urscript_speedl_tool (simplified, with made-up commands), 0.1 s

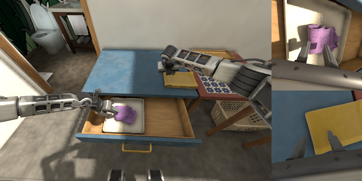R 206 436 507, 26 89 39, 97 -23 -12, 55. L -127 557 307, 51 84 20, 86 -49 -17, 34. Base. Head 0 50. Camera 624, 0 77 64, 100 0 0

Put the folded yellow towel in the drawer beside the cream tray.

right: speedl(in_tool([0.020, 0.001, 0.010, 0.00, 0.02, 0.12]), a=5)
right: rq_move(128)
left: speedl(in_tool([-0.033, 0.027, -0.175, 0.37, -0.09, -0.05]), a=5)
left: rq_move(176)
set_base([0.000, 0.000, 0.00])
set_head([0.00, 0.00])
